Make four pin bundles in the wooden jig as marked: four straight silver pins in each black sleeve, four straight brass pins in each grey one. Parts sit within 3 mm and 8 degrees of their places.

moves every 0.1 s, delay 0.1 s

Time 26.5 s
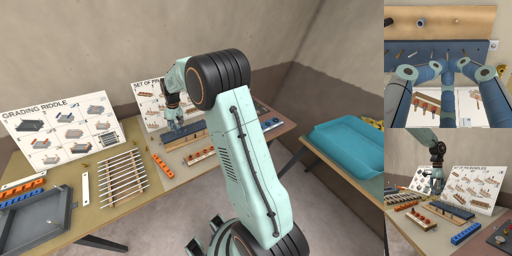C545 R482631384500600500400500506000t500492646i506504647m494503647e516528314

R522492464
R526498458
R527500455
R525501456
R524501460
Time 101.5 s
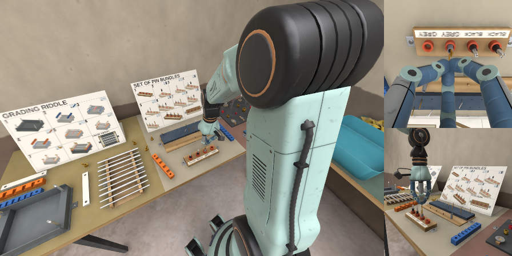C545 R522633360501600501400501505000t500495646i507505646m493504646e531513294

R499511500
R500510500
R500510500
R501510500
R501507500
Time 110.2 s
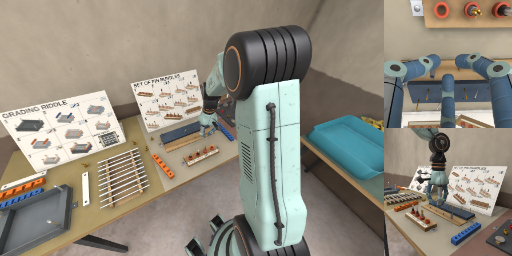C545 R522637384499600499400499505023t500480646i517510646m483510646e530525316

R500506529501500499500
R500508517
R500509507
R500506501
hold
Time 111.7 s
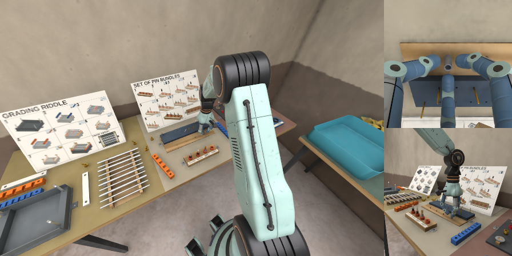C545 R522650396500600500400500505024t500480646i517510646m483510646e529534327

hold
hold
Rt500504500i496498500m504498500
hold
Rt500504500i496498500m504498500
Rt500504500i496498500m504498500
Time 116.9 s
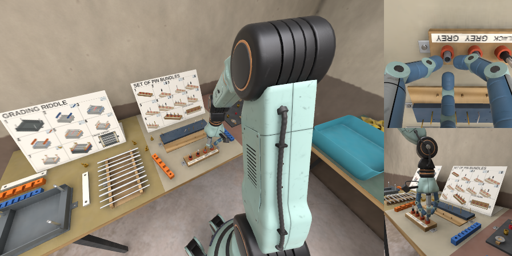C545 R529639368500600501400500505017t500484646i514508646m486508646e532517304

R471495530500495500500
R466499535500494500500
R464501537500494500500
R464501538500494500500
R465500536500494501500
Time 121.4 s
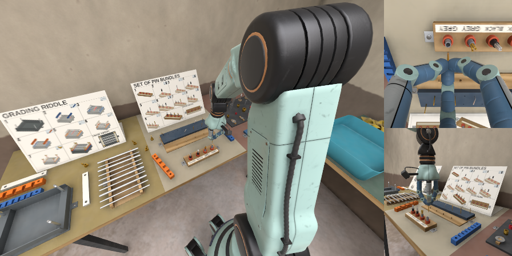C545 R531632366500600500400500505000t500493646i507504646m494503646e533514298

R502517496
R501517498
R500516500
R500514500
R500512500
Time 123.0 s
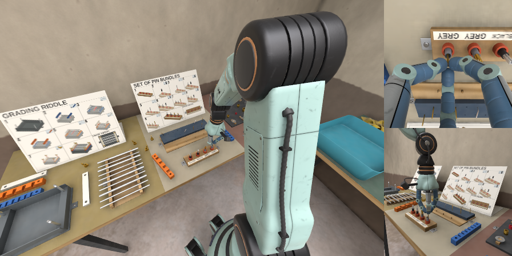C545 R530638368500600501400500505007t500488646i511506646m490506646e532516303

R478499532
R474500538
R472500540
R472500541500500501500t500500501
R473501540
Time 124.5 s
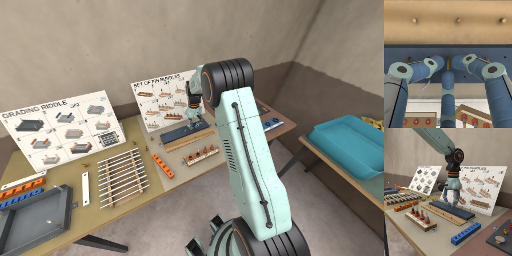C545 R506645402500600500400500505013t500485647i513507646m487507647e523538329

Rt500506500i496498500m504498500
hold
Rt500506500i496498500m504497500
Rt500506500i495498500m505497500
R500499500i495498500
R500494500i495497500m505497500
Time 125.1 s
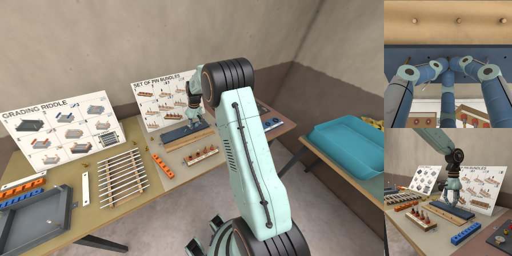C545 R506645402500600500400500505001t500493647i508505647m492505647e523538329

R500487500t500504498i496497497m505497497
R501476498t500507496i492495494m508495494
R503467495m508496494
R509469487i492496495
R515477479t500505497i493497496
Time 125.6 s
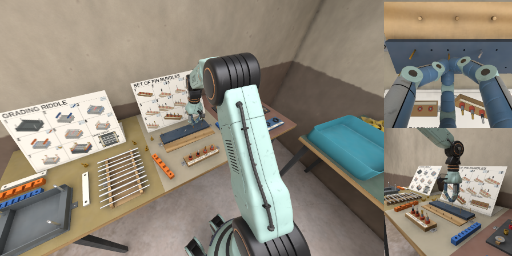C545 R507634400500600500400500505000t500495647i507504647m493504647e525531322

R521488469m507497496
R527496462
R530500458
R530500457
R527501460
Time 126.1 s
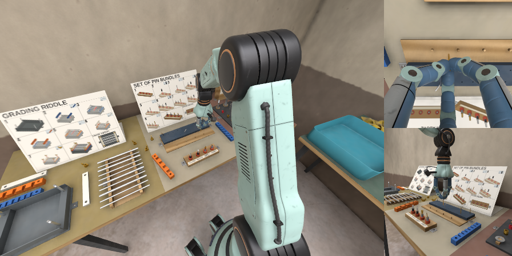C545 R520629381499600500400499505000t500496646i507504647m493504647e531518306

R524501466
R517501475
R511500485
R505500493
Rt500504498i492497496m508497496
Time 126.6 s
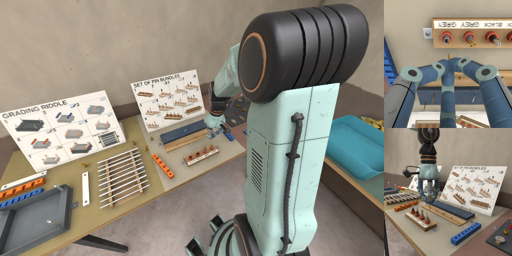C545 R530629367499600500400499505000t500496646i507504647m493504647e533514298

hold
hold
R504501498500500501500
R508502496500500503500
R507505497
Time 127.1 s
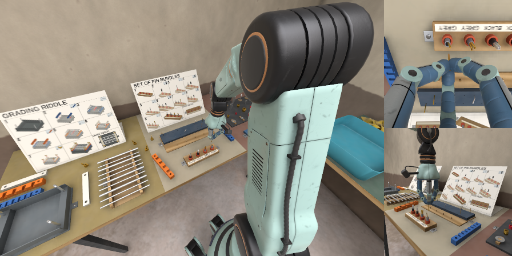C545 R531630366498600500400498505000t500495646i507504647m493504647e534514297

R502508499
R499511499
R499511499
R499510499
R500510500
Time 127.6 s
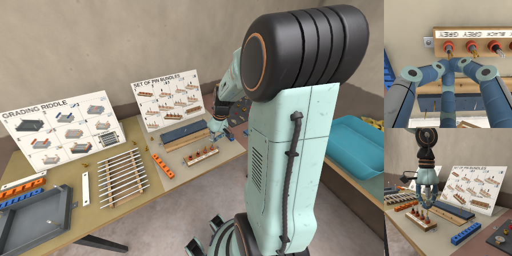C545 R532635365497600500400497505000t500495646i507504647m493504647e534515300

R500510501
R501510501
R500507500
hold
hold
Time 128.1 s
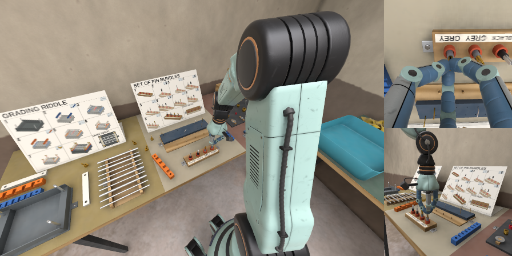C545 R532639366497600500400497505000t500495646i507504647m493504647e534516302

hold
Rt500503498i491497495
Rt500502499i495499498m504498498
R500499500t500501500i499500500m501500500
R500497500t500498500i502501500m498501500
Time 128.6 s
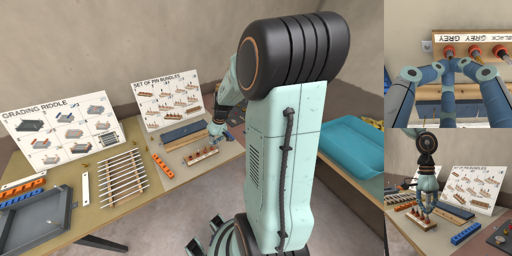C545 R532639366497600500400497505000t500495647i507504647m492504647e534516302

R500493501t500496500i504502500m497502500
R499492505500501501500t500491499i506503499m494504499
R497494512500502500500t500492500m495503500
R494497523500503499500t500495500i502501500m498501500
R490500533500504499500
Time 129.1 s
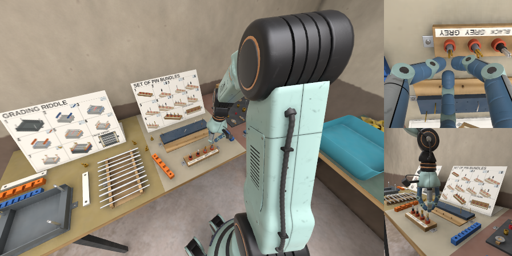C545 R531636370497600500400497507013t500486646i513508646m487508647e533517304

R487502541500504499500
R486502546500505499500
R486502547500506499500
R486502547501506499500
R486503544501505500500
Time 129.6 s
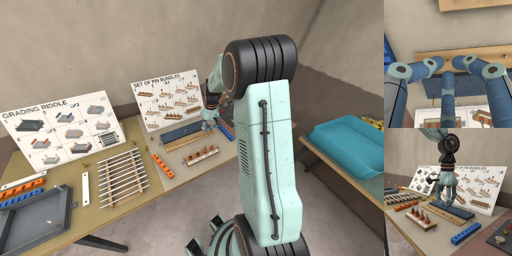C545 R524637393499600499401499516013t500485647i513507647m487507647e530529321

R489504537501505500500
R492507528501504499500
R495513518
R497517509
R499515503
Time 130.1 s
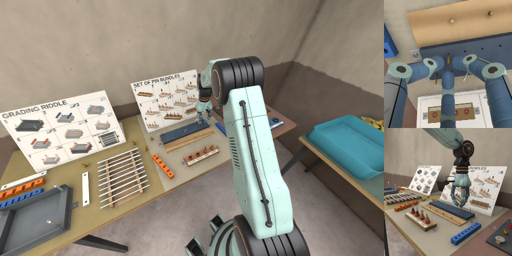C545 R520641408501600500403501523013t500485647i513507647m487507647e529539332

R500511500
R500505500
hold
hold
Rt500505500i496498500m504498500
hold
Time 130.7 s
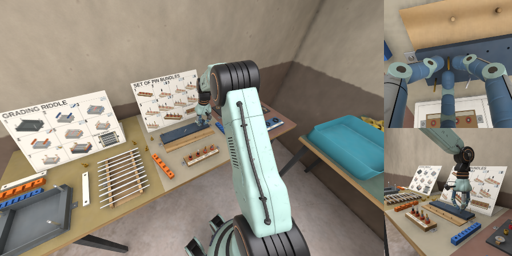C545 R520645409500600500403500523013t500485647i513507647m488507647e528540332

Rt500505500i496497500m504497500
Rt500505500i496497500m505497500
Rt500505500i496497500m505497500
Rt500505500i495497500m505497500
Rt500502498i496498497m504498497
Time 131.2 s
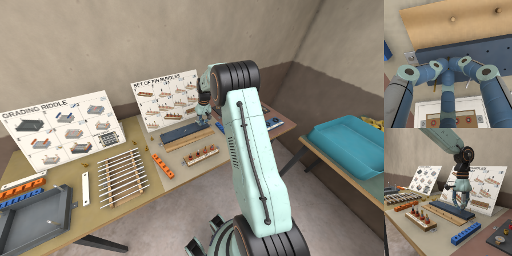C545 R520645409500600500403500523000t500493647i508504648m493504648e528540332

Rt500505496i492496494m508496494
R500500500
R500495500m507496496
R500488499t500504498i493497496
R500476498
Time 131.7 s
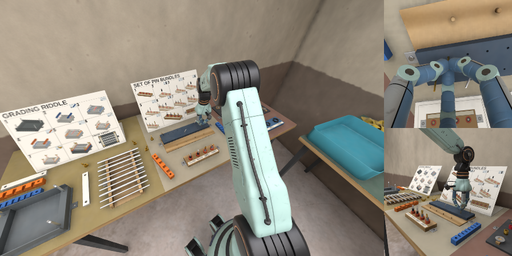C545 R520644409500600500403500523000t500494646i507504646m493504647e529539331

R501467495
R503469486499499500500
R506477476499497500500
R509487465500495500500
R512495455500494500500
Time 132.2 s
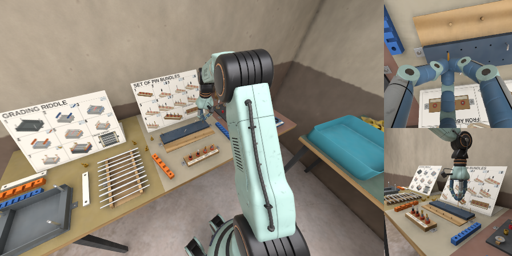C545 R522630401500600500402500520000t500494646i507504646m493504647e530528320

R514499449500494500500
R514501449499494500500
R513501453499494500500
R511501458499495500500
R508501469499496499500
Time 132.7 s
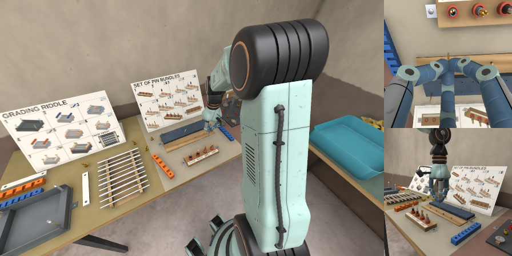C545 R528629375500600501400499508000t500494646i507504646m493504647e533515301

R505500481499497499500
R502500491
hold
hold
hold
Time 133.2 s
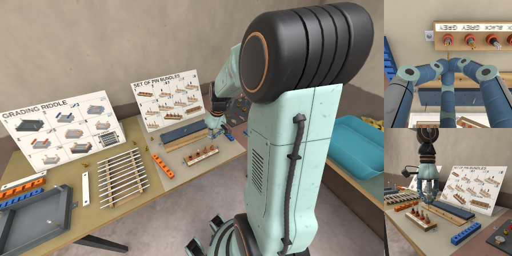C545 R530629367500600500400500505000t500494646i507504646m493503647e533514298

R502501497501500501500m508497495
R504502495502500502500
R503504496
R501508499501500500500
R500511500
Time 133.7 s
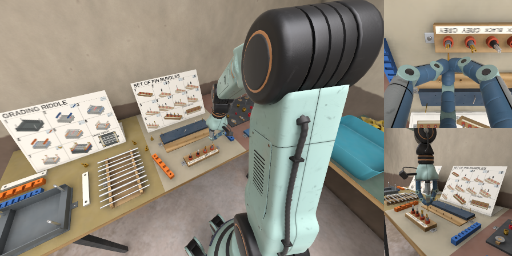C545 R531631366499600502400498505000t500494646i507504646m494504646e534513297

R500511499
R500510499
R500510500
R500511501
R499510501
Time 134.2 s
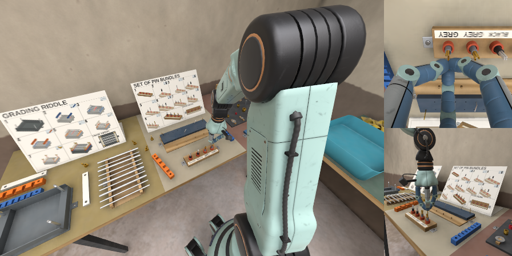C545 R531637366499600502400499505000t500494646i507504646m494504646e533515300

R499506501
hold
hold
hold
Rt500502499i497498498m503499498
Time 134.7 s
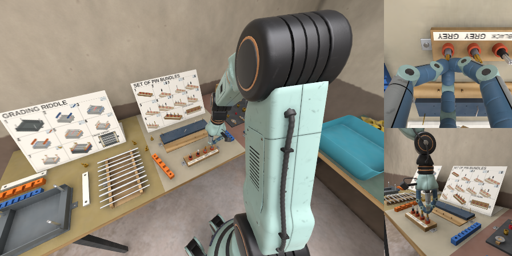C545 R531639366499600502400499505000t500494646i507504646m494504646e533516301

R500498500t500501500i499500500m501500500
R500494501t500498500i502501500m498501500
R499491504t500496500i504502500m497502500
R498493514t500493500i505503500m495503500
R496497525
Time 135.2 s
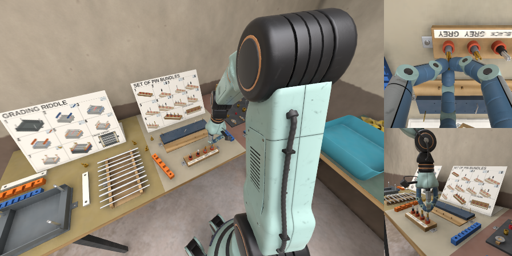C545 R531636368499600502400499505005t500490646i510505646m491505646e533516302

R493500538i502501500
R491501549499500500500
R490502555
R490503555
R490502555500500500500
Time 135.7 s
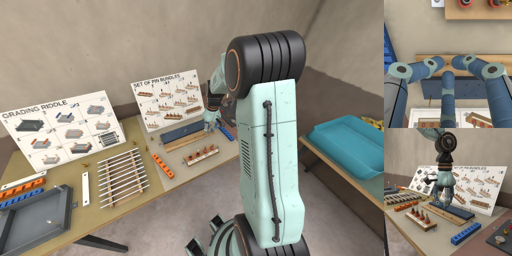C545 R527636391499600501400499505013t500486646i513507646m488507647e532527320

R490502555
R491503551500500499500
R492504545
R494509532
R497515519
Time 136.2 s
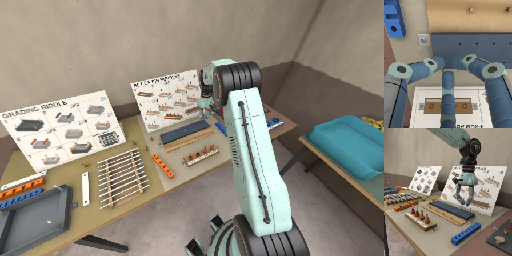C545 R522638418500600499400500505013t500486646i513507646m487508647e530547338

R499517508
R500515502
R500509500
hold
hold
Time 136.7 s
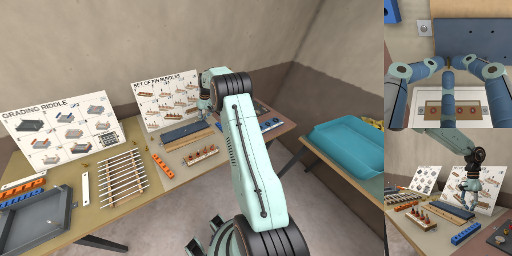C545 R522645421500600500400500505013t500486646i513507646m487508647e530551340

R500500500
Rt500505500i496498500m504497500
hold
Rt500505500i496498500m505497500
Rt500505500i495498500m505497500
Rt500505500i496498500m505497500
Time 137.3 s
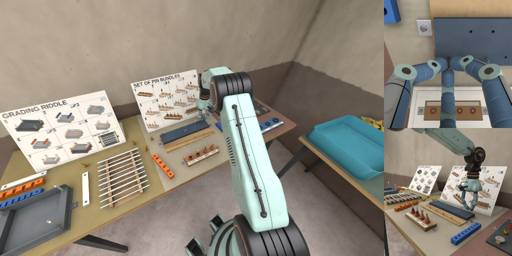C545 R522645421500600500400500505003t500491646i509505647m492505647e530550340

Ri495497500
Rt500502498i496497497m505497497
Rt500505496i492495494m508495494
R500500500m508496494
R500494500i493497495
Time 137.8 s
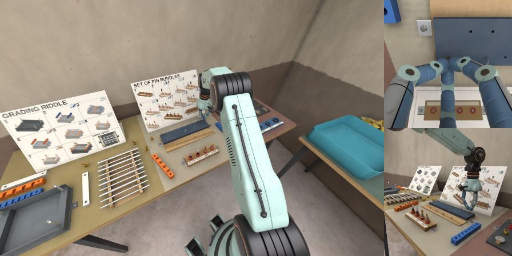C545 R522645421500600500400500505000t500493646i507503647m494503647e530550340

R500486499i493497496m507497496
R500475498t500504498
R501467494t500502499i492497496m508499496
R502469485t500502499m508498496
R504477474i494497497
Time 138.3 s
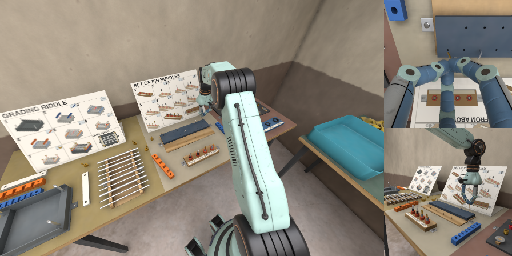C545 R522634419500600500400500505000t500495645i506503646m494503646e531543335

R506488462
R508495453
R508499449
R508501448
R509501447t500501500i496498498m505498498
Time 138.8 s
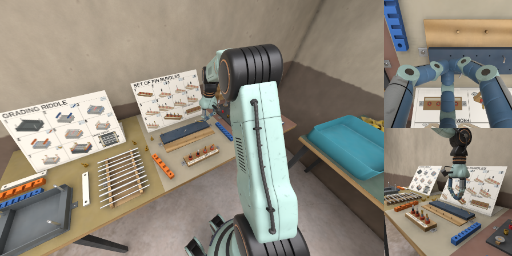C545 R526629396500600501400500505000t500494645i507504646m493503647e532525316

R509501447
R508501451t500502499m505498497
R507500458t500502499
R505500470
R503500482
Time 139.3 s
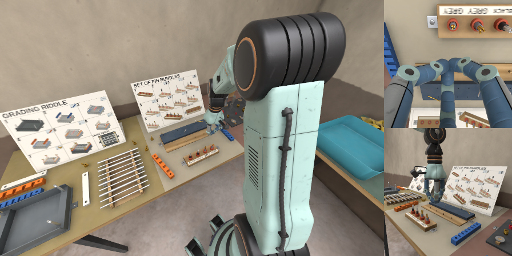C545 R530629371500600501400500505000t500494646i507504647m492504647e533514299

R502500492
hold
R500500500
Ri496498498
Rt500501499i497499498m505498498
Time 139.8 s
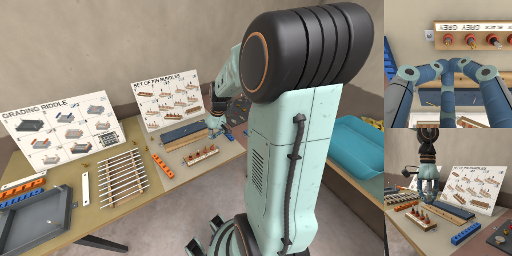C545 R530629367500600500400500505000t500494646i507504647m492504647e533514298

Rt500490503i506504502m495504502
Rt500465509i527516507m479513507
Rt500445506i542525506m452528505
Rt500443498i552530498m450529500
Rt500460493i536520496m458524493
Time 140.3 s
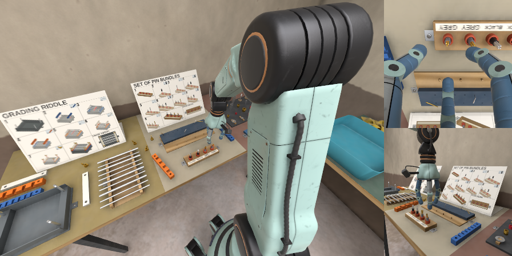C545 R530629367500600500400500505096t500440653i546527653m453527654e533514298

Rt500478493i525514493
Rt500492497
Rt500497499i506503497
Rm498501499
Rt500499500i499500500m500500499
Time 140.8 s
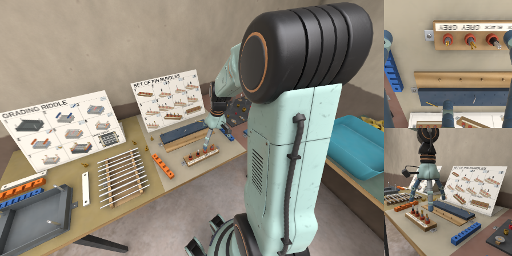C545 R530629367500600500400500505142t500418647i571541647m430541647e533514298

R500500502t500514500i490494500m510494500
R499501504500499500500t500513500i490494500
R498501509500498500500t500510499i491495499m509495499
R496501514500497500500t500506499i491495499m509495499
R495501518500496500500t500505500i490494500m509495500
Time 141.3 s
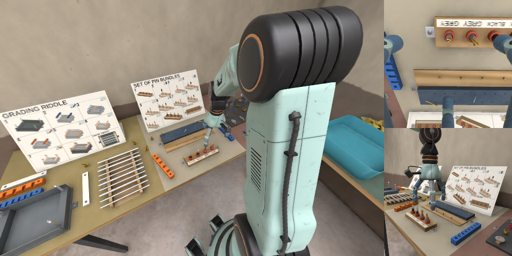C545 R529630371500600500400500502117t500433647i558533647m443533647e533515301

R495502521500495500500t500505500i490494500m510494500
R495502521500495500500t500506500i489494500m510494500
R494501521500495500500t500507500i490494500m510494500
R494501522501495500500t500508500i489494499m510494499
R495501522501495500500t500509500i490494495m510494496
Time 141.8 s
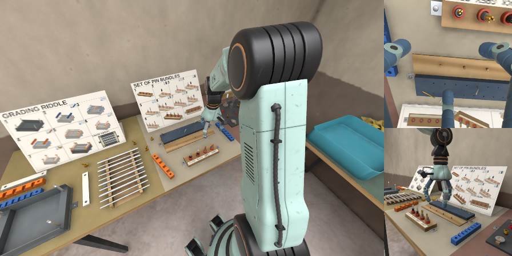C545 R526630382500600500400500493086t500443647i542524646m458524646e532520309

R495502522500495500500t500509500i490494491m510494491
R495502522500495500500t500509500i489493488m512493488
R495501521501495500500t500511495i490494491m510494490
R495501521501495501500t500512491i490495495m510495495
R494502521500495501500t500512488i491495498m509495498
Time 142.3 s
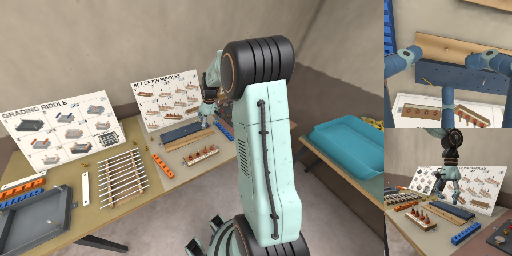C545 R524631394500600500401500484049t500460642i525514633m475514633e531526318

R495502522500495500500t500512490i489494499m511494499
R495501522501495500500t500509495i491495500m509494500
R495501521501495500500t500507498i496497500m504497500
R494502522500495500500t500505500i497498500m503498500
R494502522500495500500t500505500
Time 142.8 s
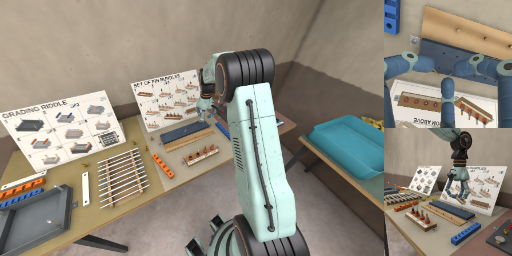C545 R521632406500600499403500474023t500475633i514508633m485508633e530534327

R495502521501495500500t500506500
R495501521501495500500t500507500
R495502519500495500500t500506500
R495503518500495500500t500505500
R496506515501496500500t500501499i497498498m503498498
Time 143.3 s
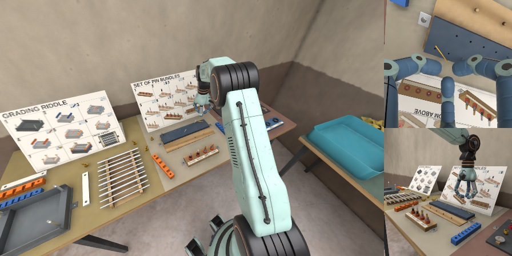C545 R518633417500600499406500465015t500484633i513507633m487507633e529543335

R497510511i499500500m501500500
R498514507t500501500i500501500
R499516504i501501501m499501501
R500514502
R500510500
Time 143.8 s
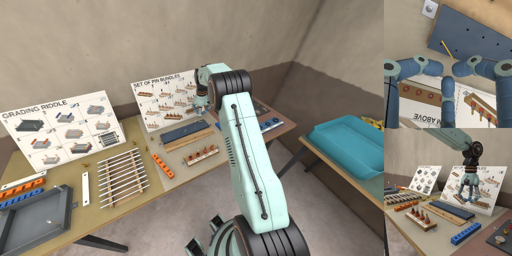C545 R518640421500600500407500464013t500485632i512507633m488507633e528549339

R500506500
hold
R500500500
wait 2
R503500500
R507501499
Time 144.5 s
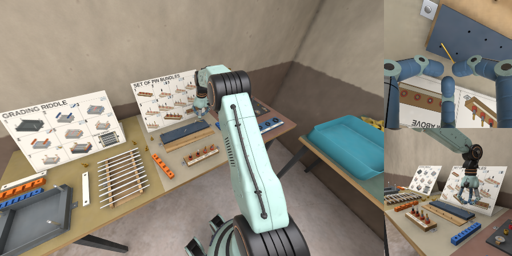C545 R518642421500600500407500464013t500485632i512507633m487507633e528549339

R507505499
R504511500
R502517500
R501519500
R500518500
